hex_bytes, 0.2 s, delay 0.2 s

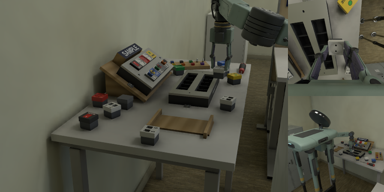R 304 349 1287, 1 100 0, 89 -1 -45, 44. Base. Camera 464, -1 35 94, 100 1 0

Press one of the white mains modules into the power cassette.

69F6137EF7FB7FB76EB93800800800
